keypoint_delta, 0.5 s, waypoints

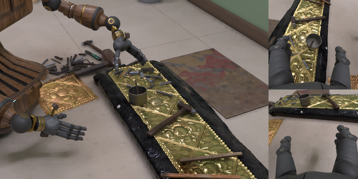R -260 986 1256, 71 45 54, 61 1 -79, 126, tips 0 -76 144, 23 74 146, 0 74 146, -23 74 146. L -19 901 1621, 38 62 -68, -87 0 -49, 126, tips 0 76 145, 23 -74 147, 0 -74 147, -23 -74 146. Camera 1136, 0 54 84, 100 0 0

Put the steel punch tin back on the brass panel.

R500500501503501495497499502t500501500i500500500m500500500r500500500 L499492503499498500500499499t500501500i500500500m500501500r500501500
